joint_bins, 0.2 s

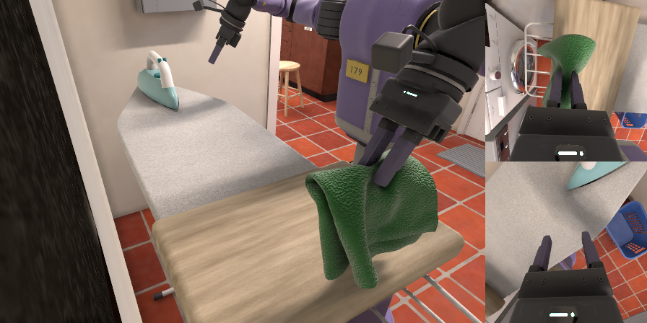R joints 99 107 -82 130 -106 83 53, 282 -380 1052, 43 -25 -87, -50 -87 0, 48. L joints 107 80 -86 115 -98 80 35, 384 289 1083, 50 0 -87, 0 -100 0, 13. Torso joints 381. Camera 649 479 1273, -40 -75 -52, -88 47 0

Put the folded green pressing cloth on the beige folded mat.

128 128 128 128 128 128 128 180 115 125 121 141 113 114 147 27 128
